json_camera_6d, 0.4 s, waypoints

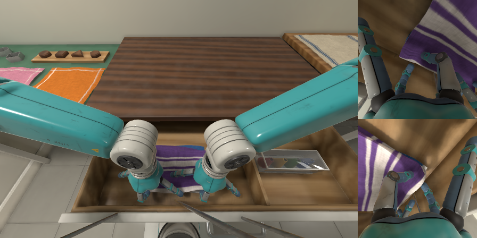R 73 201 362, -6 73 68, -25 65 -72, 25, tips 0 -19 123, 96 0 109, 0 19 123, -96 0 109. L -87 202 363, -5 73 68, 25 -65 72, 24, tips 0 19 123, 96 0 108, 0 -19 123, -95 0 110. Base. Head -1 56. Camera 1157, 0 -56 -83
{"right": {"position": [0.073, 0.201, 0.362], "rotation": [0.967, 0.214, -0.140, -0.248, 0.653, -0.716], "gripper": 0.025, "thumb": [0.000, -0.019, 0.123], "index": [0.096, 0.000, 0.109], "middle": [0.000, 0.019, 0.123], "ring": [-0.096, 0.000, 0.109]}, "left": {"position": [-0.087, 0.202, 0.363], "rotation": [-0.967, -0.208, 0.151, 0.251, -0.651, 0.716], "gripper": 0.024, "thumb": [0.000, 0.019, 0.123], "index": [0.096, 0.000, 0.108], "middle": [0.000, -0.019, 0.123], "ring": [-0.095, 0.000, 0.110]}, "base": [0.000, 0.000, 0.000], "head": [-0.011, 0.974]}

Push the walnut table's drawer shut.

{"right": {"position": [0.103, 0.133, 0.286], "rotation": [0.921, 0.315, -0.228, -0.386, 0.672, -0.631], "gripper": 0.025, "thumb": [0.000, -0.019, 0.123], "index": [0.096, 0.000, 0.109], "middle": [0.000, 0.019, 0.123], "ring": [-0.096, 0.000, 0.109]}, "left": {"position": [-0.093, 0.124, 0.283], "rotation": [-0.967, -0.206, 0.149, 0.249, -0.645, 0.723], "gripper": 0.024, "thumb": [0.000, 0.019, 0.123], "index": [0.096, 0.000, 0.109], "middle": [0.000, -0.019, 0.123], "ring": [-0.096, 0.000, 0.108]}, "base": [0.000, 0.000, 0.000], "head": [-0.012, 0.974]}
